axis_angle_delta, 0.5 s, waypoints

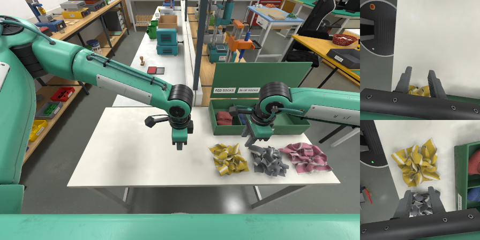R 431 -260 176, 1 -1 -100, 100 1 1, 35. L 417 3 176, 0 0 -100, 100 1 0, 34. Base. Head 0 49. Camera 133 2 631, 66 0 -75, 0 -100 0

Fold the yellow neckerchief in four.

right position: 0.0 -0.4 -0.2; rotation: 0.82 0.30 -0.49 0.2
left position: 0.0 -0.4 0.0; rotation: 0.95 0.19 -0.23 0.1
base: 0.0 0.0 0.0
